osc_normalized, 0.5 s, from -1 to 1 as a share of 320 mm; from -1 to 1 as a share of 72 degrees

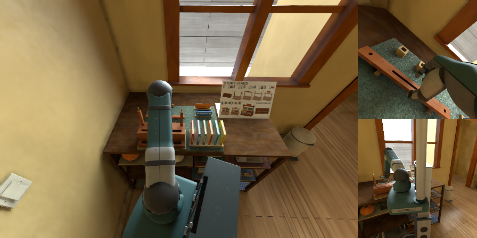R 341 -600 60, 6 2 -100, 32 -95 0, 26, tips 15 18 124, 15 75 126, 6 44 74. Base. Head -70 47. Camera -33 98 843, 23 -64 -73, -94 -34 0

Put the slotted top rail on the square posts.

[-0.001, 0.003, -0.056, 0.000, 0.000, 0.000, 0.46, 0.000, 0.000, 0.000, 0.000, 0.000, 0.000, 0.000, 0.000, 0.000, 0.000, 0.000, 0.000, 0.000, 0.000]
